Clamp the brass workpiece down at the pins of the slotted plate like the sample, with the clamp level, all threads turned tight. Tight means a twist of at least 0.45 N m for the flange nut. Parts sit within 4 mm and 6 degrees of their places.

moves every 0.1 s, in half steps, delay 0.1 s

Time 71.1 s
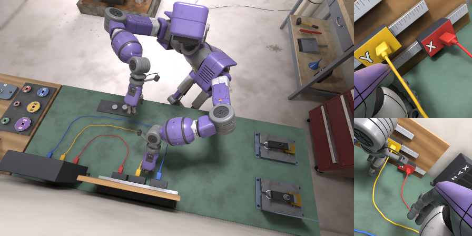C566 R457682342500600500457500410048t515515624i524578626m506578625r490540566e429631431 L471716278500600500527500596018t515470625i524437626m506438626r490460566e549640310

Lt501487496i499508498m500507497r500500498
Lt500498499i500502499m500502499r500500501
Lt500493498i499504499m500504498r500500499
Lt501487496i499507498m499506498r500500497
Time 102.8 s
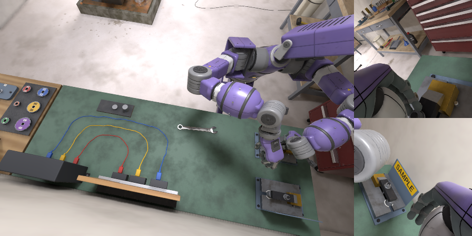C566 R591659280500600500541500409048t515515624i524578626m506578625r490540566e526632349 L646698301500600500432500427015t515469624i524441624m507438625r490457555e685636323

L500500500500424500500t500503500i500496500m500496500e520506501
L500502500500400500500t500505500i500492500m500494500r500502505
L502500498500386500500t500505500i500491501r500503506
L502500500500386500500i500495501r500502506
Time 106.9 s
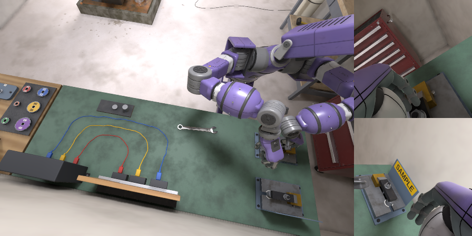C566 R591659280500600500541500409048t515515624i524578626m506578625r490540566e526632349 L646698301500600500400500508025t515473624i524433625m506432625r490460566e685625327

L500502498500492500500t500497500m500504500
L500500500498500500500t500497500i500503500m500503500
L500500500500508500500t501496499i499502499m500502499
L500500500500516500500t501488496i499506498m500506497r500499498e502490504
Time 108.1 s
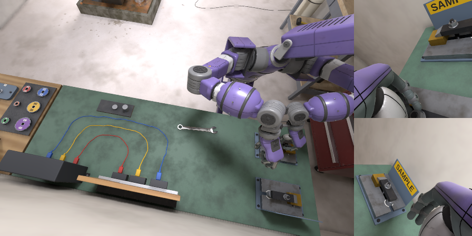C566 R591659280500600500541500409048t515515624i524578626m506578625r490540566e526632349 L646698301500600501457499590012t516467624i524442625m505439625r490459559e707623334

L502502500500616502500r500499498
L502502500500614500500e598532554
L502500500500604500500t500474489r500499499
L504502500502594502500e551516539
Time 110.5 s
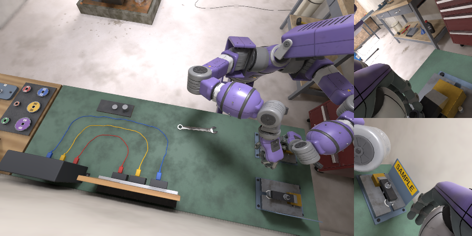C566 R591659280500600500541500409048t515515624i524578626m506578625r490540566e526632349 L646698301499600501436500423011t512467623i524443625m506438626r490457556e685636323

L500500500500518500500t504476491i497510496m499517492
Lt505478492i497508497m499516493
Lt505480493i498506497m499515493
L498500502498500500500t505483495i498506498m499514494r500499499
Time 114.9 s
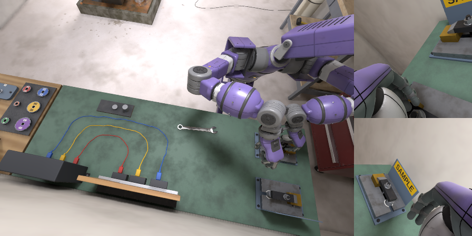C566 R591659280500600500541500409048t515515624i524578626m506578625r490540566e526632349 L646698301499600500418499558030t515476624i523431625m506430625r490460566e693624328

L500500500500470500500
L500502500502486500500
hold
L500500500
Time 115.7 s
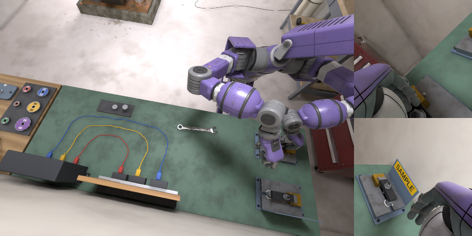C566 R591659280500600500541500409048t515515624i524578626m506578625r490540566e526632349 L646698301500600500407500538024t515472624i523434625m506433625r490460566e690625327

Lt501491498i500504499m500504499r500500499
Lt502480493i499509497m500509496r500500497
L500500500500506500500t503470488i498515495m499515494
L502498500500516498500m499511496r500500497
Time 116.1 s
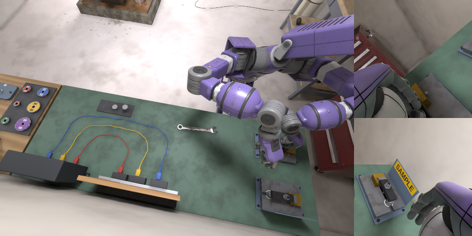C566 R591659280500600500541500409048t515515624i524578626m506578625r490540566e526632349 L645698301500600500406500533013t515466623i523439624m506439623r490460564e689626327

L502498500500534500500r500500497
L502498500500554500500t503474489i498512496e531486512
L504498500500582500500r500500497
L504500498500604500500e578488527
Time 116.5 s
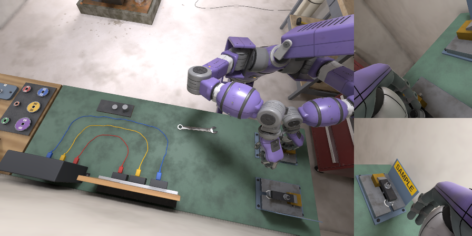C566 R591659280500600500541500409048t515515624i524578626m506578625r490540566e526632349 L645698301500600500424500565011t517466623i523439624m505440623r490459560e695624329

L504500498500616500500t501474489r500499497
L504498500498618500500e607506545
L504500500498620500500
L502500498500618500500t499474489r500499498e606524557
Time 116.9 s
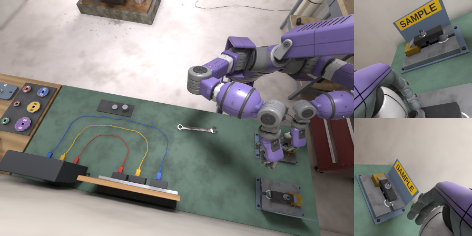C566 R591659280500600500541500409048t515515624i524578626m506578625r490540566e526632349 L646698301500600500495500600011t518465623i523439624m505440623r490459557e715625337

L502500498500610500500
L502500500500602500500e565518544
L502500500498594500500t498475489r500499500
L502500498498584502500
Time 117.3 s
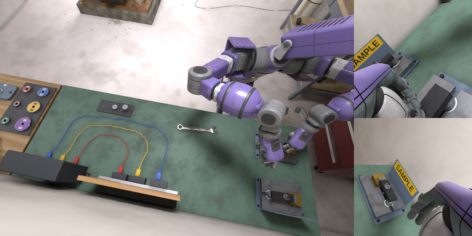C566 R591659280500600500541500409048t515515624i524578626m506578625r490540566e526632349 L646698302501600500562499578011t517465623i523439624m505439624r490457556e729629346

L502500498500580502500e522540505
L500500496500578500500e517566491
L500500496500580500500t497476489m501511495e507582482
L500498498500584502500e492580474
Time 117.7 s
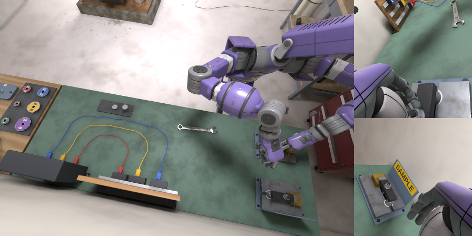C566 R592659280500600500541500409048t515515624i524578626m506578625r490540566e526632349 L646699301501600500597499526011t517465623i523439624m506439624r490457556e732640345

Re500498500 L500498498500594502500
L500498498500608500500e449540449
Re498490502 L498500498500618500500
L498500498500618500500
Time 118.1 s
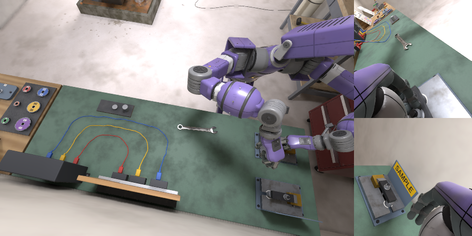C566 R591660280500600501541501409048t515515624i524578626m506578625r490540566e526632349 L646699301500600500592500462011t515465623i523439624m506438624r490457556e723649336

L498498498500620500500
L498500500500620500500e398500449
L498498500500620498500
L496498502498618496500e404476468
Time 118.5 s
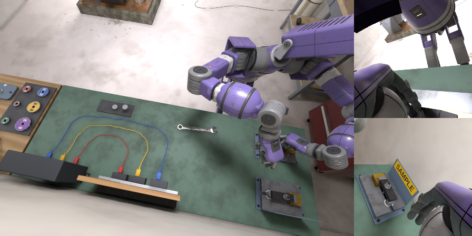C566 R591659280500600500541500409048t515515624i524578626m506578625r490540566e526632349 L646699301499600500522500403011t514465623i523440624m506438624r490457556e704650325

L496498502498618498500
L498498502498618498500
L498498502500606498500
L498498502498586496500i499509497
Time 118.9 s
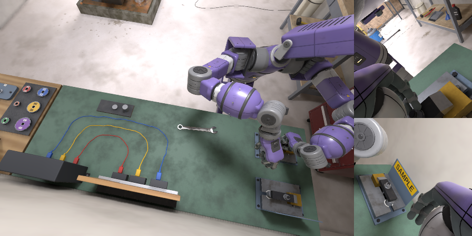C566 R591659280500600500541500409048t515515624i524578626m506578625r490540566e526632349 L646699301498600500454500411011t514466623i523440624m506438624r490457556e689645322

L500498504498560496500e465418510
L500498504498540498500
L502498502500522498500
L502498502
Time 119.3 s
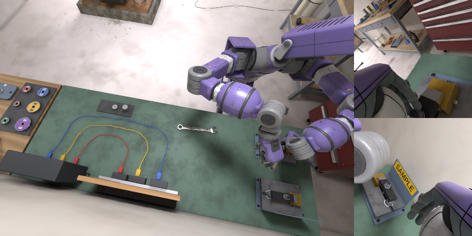C566 R591659280500600500541500409048t515515624i524578626m506578625r490540566e526632349 L646699301499600500428500430011t515466623i523440624m506438624r490457556e684635323

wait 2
L502498504t500483494i499506498m499508497
L502498504498498498500t500496499i500501500m500502500
L502498504498494500500t500501500i500499500m500499500
L502498504498488500500i500498500m501498500
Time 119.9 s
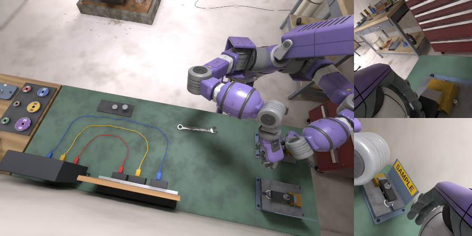C566 R591659280500600500541500409048t515515624i524578626m506578625r490540566e526632349 L646698301500600500429500430014t515468624i524440624m506438624r490457556e685635323

L502498502498472498500t499501500i500498500m500497500
L502500500498450498500t499500499i500497500m500497500e510504499
L502500500500418500500t499505499i500495500m500495500r500501502
L502500498500392500500t500506500i500494501r500501505e544508505
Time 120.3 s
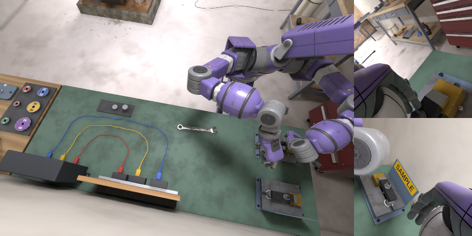C566 R591659280500600500541500409048t515515624i524578626m506578625r490540566e526631349 L646698301500600500466500406023t514472623i524435624m507433624r490458557e687637323

L502502498500380500500i500496501m500498501r500501505
L502500498500378500500t501502501m500499501r500501506e580496521
L502500502500378502500i500499500r500501505
L502498502500378502500r500501504
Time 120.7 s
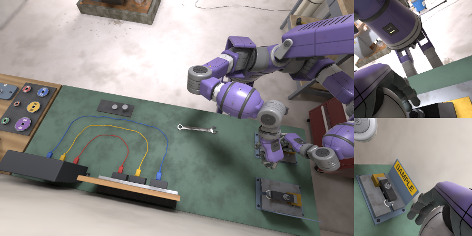C566 R591659280500600500541500409048t515515624i524578626m506578625r490540566e526632349 L646699301500600500541500409029t515476624i524432625m507431625r490459564e703637327

L502498500500380502500r500501502
L502500500500378500500
L500500500500378500500e584472563
L500498502498382502500
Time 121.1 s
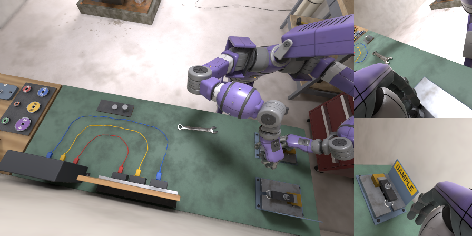C566 R592659280500600500541500409048t515515624i524578626m506578625r490540566e526632349 L646699301501600500596499472029t515476624i524431625m507431625r490460566e722634338

L500498502498392502500e536432556
L498498502498404502500
L496498502498418500500e458386537
L498500502500436500500e446400528
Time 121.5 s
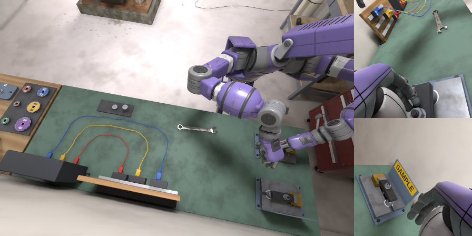C566 R591659280500600500541500409048t515515624i524578626m506578625r490540566e526632349 L646699301501600500589499546029t515476624i524431625m507431625r490460566e723617347

L502498502500450500500e461436519
L502500502500458502500e485474509
L500502500500458502500e496496502
L498500500500456500500e510514495
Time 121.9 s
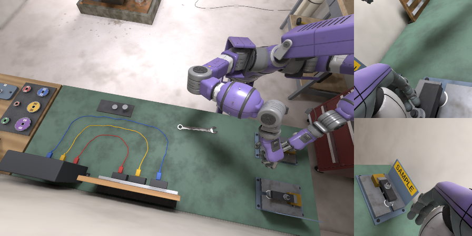C566 R592659280500600500541500409048t515515624i524578626m506578625r490540566e526632349 L646699301500600500571500571029t515476624i524431625m507431625r490460566e718609350

L498500500500444500500e525542484
L500500498500420500500e522566467
L500500496500400500500e501578448
L500498496498386500500e462560436
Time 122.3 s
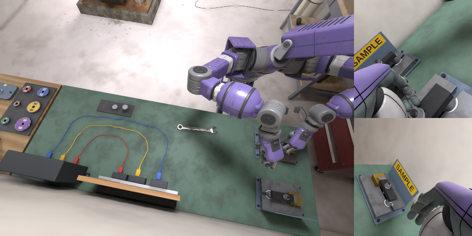C566 R592659280500600500541500409048t515515624i524578626m506578625r490540566e526632349 L646698301500600501530499596029t515476624i524431625m507431625r490460566e721620344

L500500500498378500500
L498500500500380500500
L498500500500378500500e389490453
L498502502502378498500e391490463
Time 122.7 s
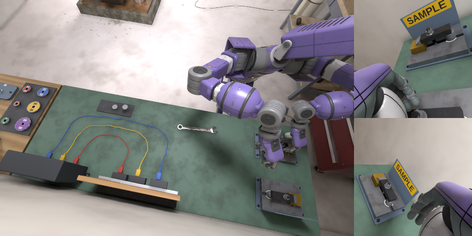C566 R591659280500600500541500409048t515515624i524578626m506578625r490540566e526632349 L646698301499600500447500585029t515476624i524431625m507431625r490460566e703623332

L498500502502382498500e404494474
L498500502502402498500
L500500500500424498500
L500500500500450500500
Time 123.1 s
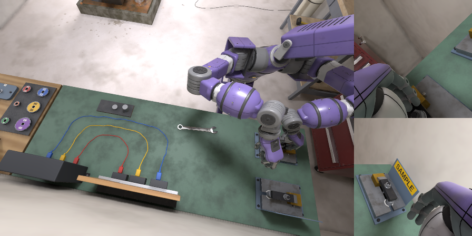C566 R591659280500600500541500409048t515515624i524578626m506578625r490540566e526632349 L646698301500600500404500529029t515476624i524431625m507431625r490460566e688624327

L500502500500472500500
L500502500500486500500
L500500500
hold
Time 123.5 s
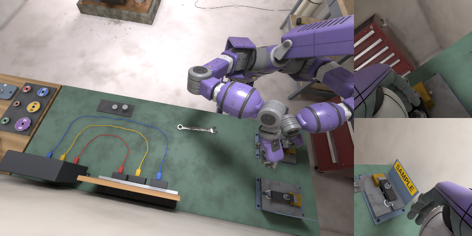C566 R591659280500600500541500409048t515515624i524578626m506578625r490540566e526632349 L646698301500600500401500515029t515476624i524431625m507431625r490460566e687625327

hold
L498500500500500500500t500496500i500503500m500504500
L498500500502498500500t500491500i500509500m500509500
Lt500488500i500511500m500511500
L500500500500502500500t500496499i500502499m500502499
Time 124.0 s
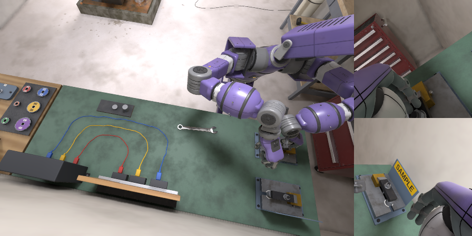C566 R591659280500600500541500409048t515515624i524578626m506578625r490540566e526632349 L646698301500600500401500515015t515469625i524439626m507439626r490460566e686625327

L500500500500508500500t501487496i499504498m499504497r500500498
L500500500500516500500t503476490i498509496m499510494r500500497
L500500500500532500500t503472488i498513495m499513494r500500497e512488507
L502500500500552502500r500500497
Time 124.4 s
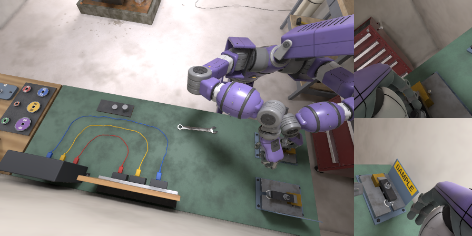C566 R591659280500600500541500409048t515515624i524578626m506578625r490540566e526632349 L645699301500600500404500527012t516466623i524439624m506440624r490460563e687624327

L504498498500580502500t502473488i497513495m500513494r500500497
L504498498498604500500r500500497e568482524
L502498498498618500500r500500497
L502498500500622500500e603496537
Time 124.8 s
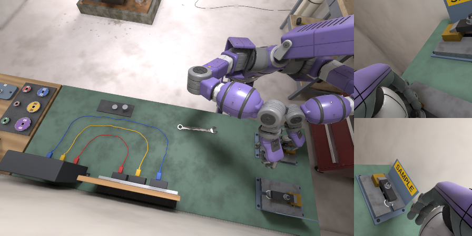C566 R591659280500600500541500409048t515515624i524578626m506578625r490540566e526632349 L646698301500600500441500581011t518466624i523440624m506440624r490460559e700622332

L502500500500622500500t499473488i499512496m499512495r500499498e619528542
L502500500500622502500
L502498500500616502500
L502498500498610502500r500499498
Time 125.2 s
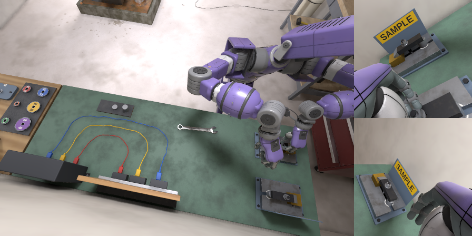C566 R592659280500600500541500409048t515515624i524578626m506578625r490540566e526632349 L646698301500600501522499597011t518465623i524440624m506440624r490459558e723628341

L500498498498598502500e555518539
L500500500500586502500t497474489m500513494r500499499
L500498498500578502500
L500498498500576502500
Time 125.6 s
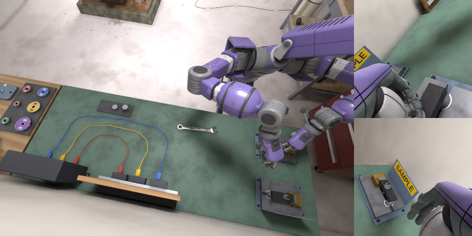C566 R591659280500600500541500409048t515515624i524578626m506578625r490540566e526632349 L646699301500600501580499560011t516466624i524441624m507439625r490458556e731632347

L500498498498578500500
L500498498498578500500
L502498498500584500500
L502498498500596500500
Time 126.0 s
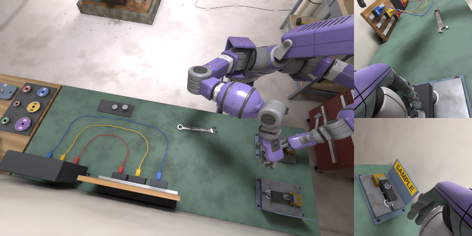C566 R591659280500600500541500409048t515515624i524578626m506578625r490540566e526632349 L646699301500600500599500515011t516466624i524441624m507439625r490458556e730640343

L500498500500608500500
L500498500500618500500e426528439
L498498500500616500500
L498498500500602500500
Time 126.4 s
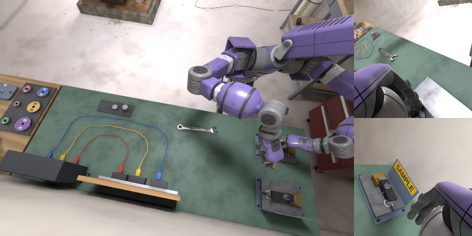C566 R591659280500600500541500409048t515515624i524578626m506578625r490540566e526632349 L646699301500600500581500441011t516465624i524441624m507439625r490458556e718647333

L500498500500582500500
L500498502500554498500
L500498502500534498500
L498498502500524498500e475490490
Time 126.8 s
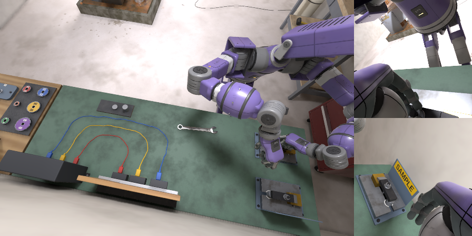C566 R591659280500600500541500409048t515515624i524578626m506578625r490540566e526632349 L646699301499600500547501412010t518466624i524441624m507440625r490458556e707649327

L498500500500522498500t496474488i497510496r500499500
L498500500500522498500
L498502500500520498500
L498502500498518498500
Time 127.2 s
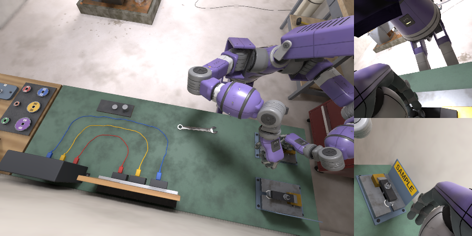C566 R592659280500600500541500409048t515515624i524578626m506578625r490540566e526632349 L646699301500600501534501406010t519465624i523440624m506440624r490457556e703648325

L498502500498518500500t494474488i499511496
L498502500500518500500
L498502500500516498500
L498502500500514498500t492474488
